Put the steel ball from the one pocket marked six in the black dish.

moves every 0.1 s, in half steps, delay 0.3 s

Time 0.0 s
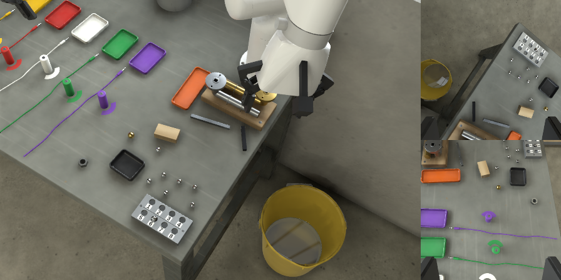C560 R423701445546581464444495417089e405630570 L532696380478594474403476495089e528641501

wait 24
L488506488492500501460
L471516474484500503460
L445534461473504499460
L431548454465506496500
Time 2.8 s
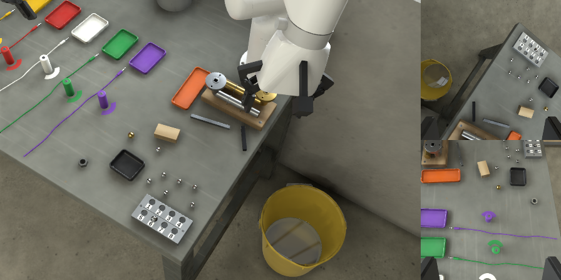C560 R423701445546581464444495417089e405630570 L532696380478594474403476495089e528641501

L424558457461508491460
L429556464460508489460
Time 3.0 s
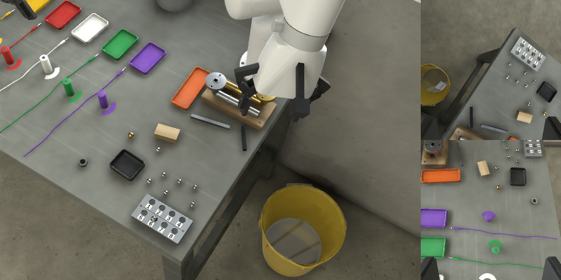C560 R423701445546581464444495417089e405630570 L529697377478593470403475497089e529641502

L427554469460512485460
L429556473462514484463
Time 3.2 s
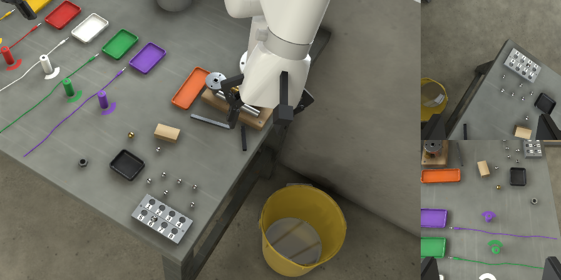C560 R423701445546581464444495417089e405630570 L522702372478589461403477502077e530641502

L427560478465518485500
L422570482469522485500
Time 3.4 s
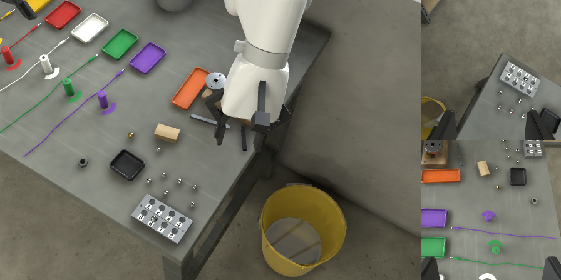C560 R423701445546581464444495417089e405630570 L514708368480583448402482508055e533640501

L421578485473524488500
L423584484476526491500
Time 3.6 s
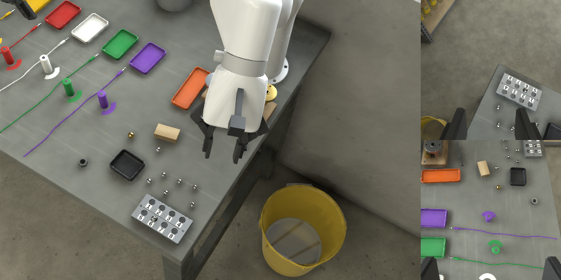C560 R423701445546581464444495417089e405630570 L507714365482578440402489515037e535636494

L429594483480526496500
L426596482481528502500
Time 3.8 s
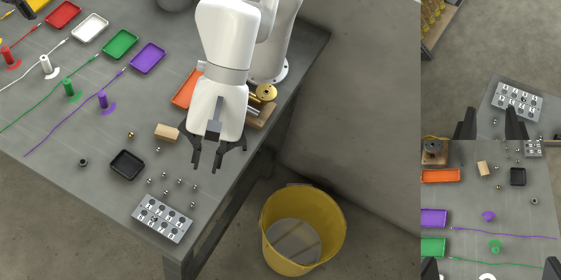C560 R423701445546581464444495417089e405630571 L501719364481574435403494522023e536633487

L432600484482528508500
L441600487480528513500e440586297
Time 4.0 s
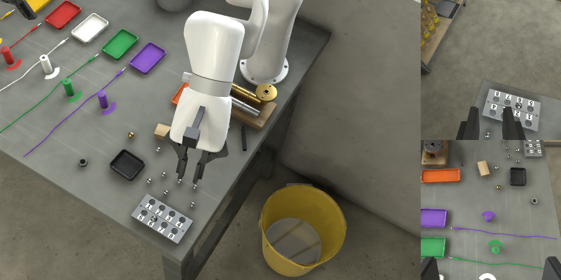C560 R423701445546581464444495417089e405630571 L492729361477569431405501532022e536629458

L461588487482522514500
L477564488484514514500
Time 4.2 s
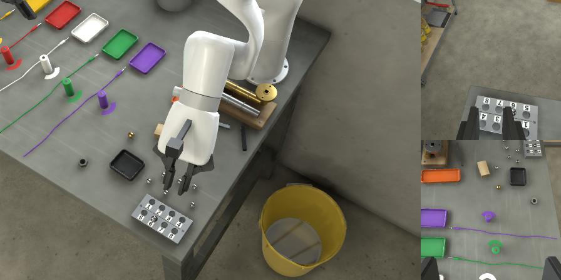C560 R423701445546581464444495417089e405630571 L485738360471565430409502540022e529633440

L490534491489508509500
hold
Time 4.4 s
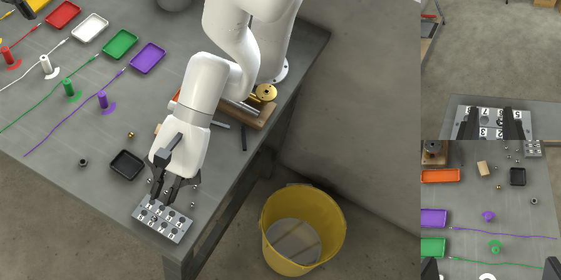C560 R423701445546581464444495417089e405630571 L480748358462559429412502548022e525642422

hold
hold
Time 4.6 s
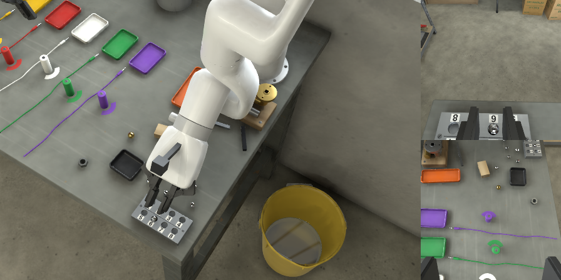C560 R423701445546581464444495417089e405630571 L478753357458555428414501551022e523646417

hold
hold
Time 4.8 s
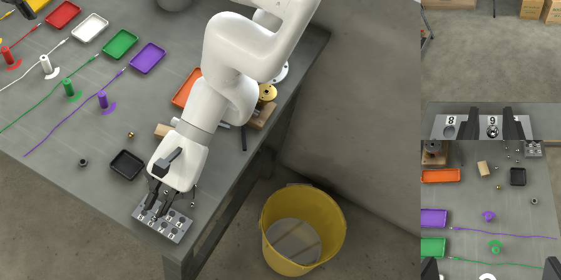C560 R423701445546581464444495417089e405630571 L478754357456553427415500552022e523649413

hold
hold
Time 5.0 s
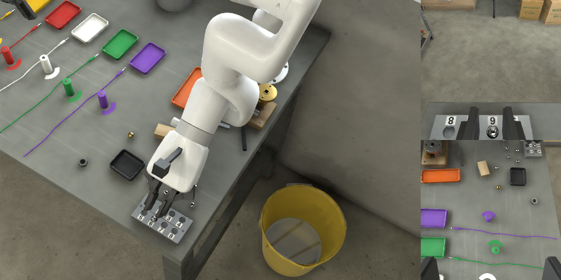C560 R423701445546581464444495417089e405630570 L478754357456553427415500552022e523649413

hold
L494518496
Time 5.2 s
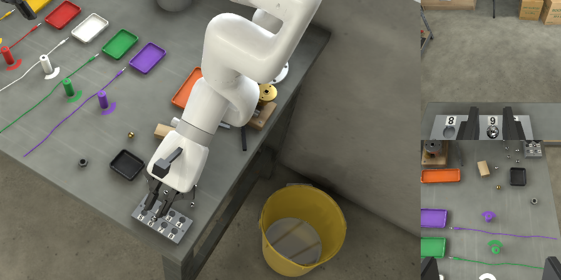C560 R423701445546581464444495417089e405630570 L478754357456553427415500552022e523649413

L490532493
L491536495
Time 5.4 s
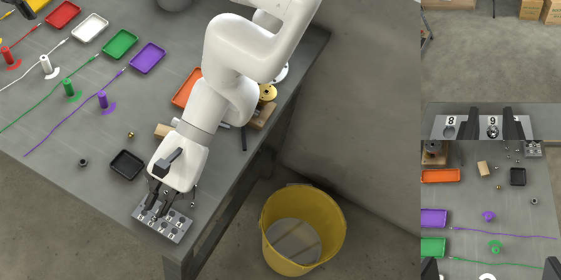C560 R423701445546581464444495417089e405630570 L478754357456553427415500552022e523649413

L497522497
L500516500
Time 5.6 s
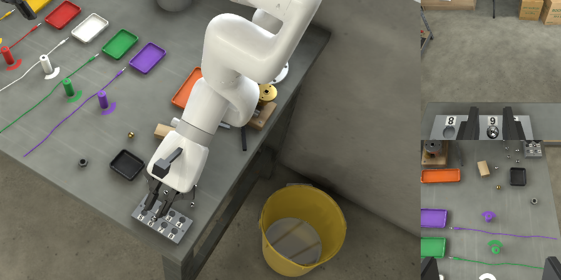C560 R423701445546581464444495417089e405630570 L477757357456553428415500552022e521652411

L502510499
hold
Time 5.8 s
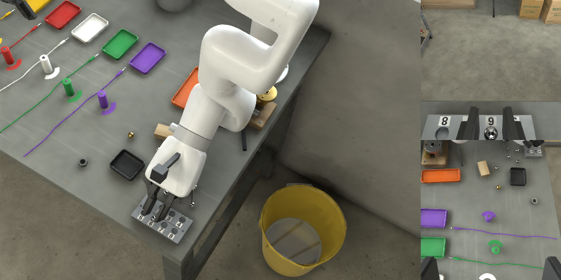C560 R423701445546581464444495417089e405630570 L477759356456553427415500552022e521654409

hold
hold
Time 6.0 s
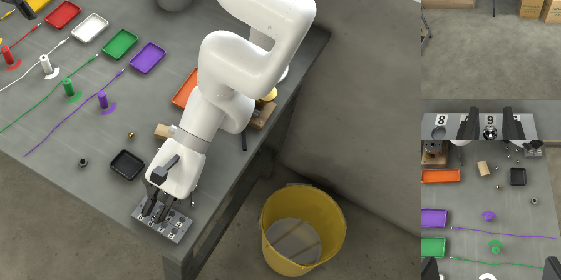C560 R423701445546581464444495417089e405630570 L477761356456553427415500552022e520656408

hold
hold
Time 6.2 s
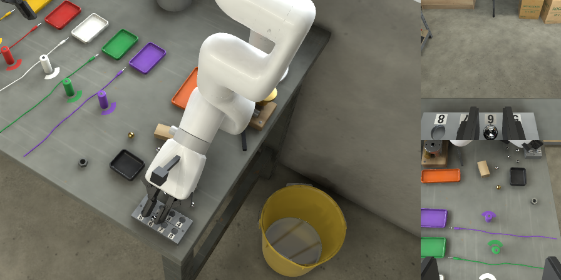C560 R423701445546581464444495417089e405630570 L477761356456552427415500552022e520656408

hold
hold
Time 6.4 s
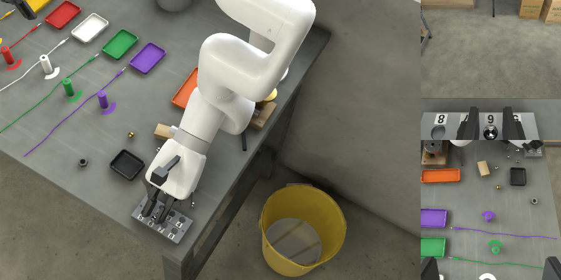C560 R423701445546581464444495417089e405630570 L477761356456552427415500552022e520656408

L500502500502500499478
hold
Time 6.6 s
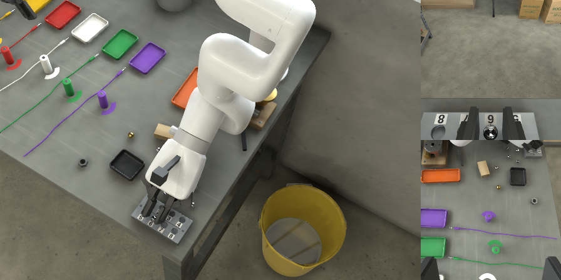C560 R423701445546581464444495417089e405630570 L477761356456552427415500552022e520656408

hold
hold
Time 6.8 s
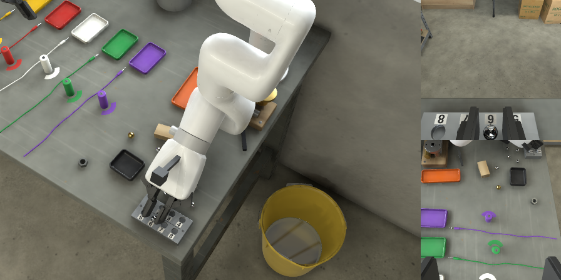C560 R423701445546581464444495417089e405630570 L477761356456552427415500552022e520656408

hold
hold
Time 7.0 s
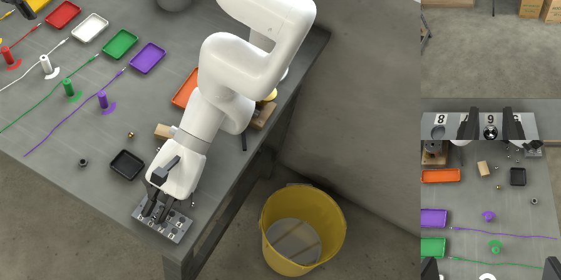C560 R423701445546581464444495417089e405630570 L477761356456553428415500552021e520656408

L500502500
hold
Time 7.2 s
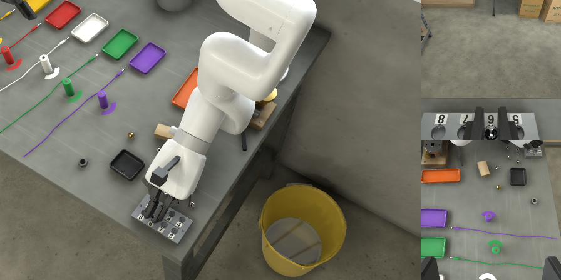C560 R423701445546581464444495417089e405630570 L477761356456553428415500552012e520656408

hold
hold
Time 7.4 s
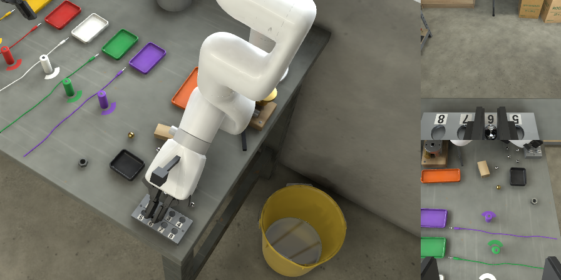C560 R423701445546581464444495417089e405630570 L477761356456553428415500552012e520656408

L500492500
L498480501
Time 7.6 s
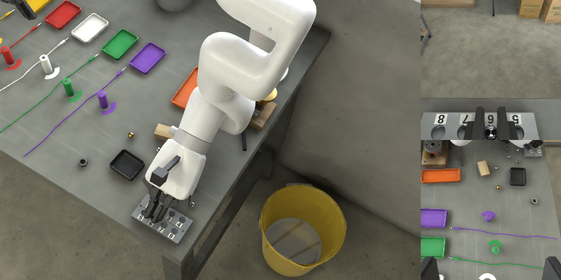C560 R423701445546581464444495417089e405630570 L477761356456553428415500552011e520656408

L494470507503504497500
L488468523506510493500
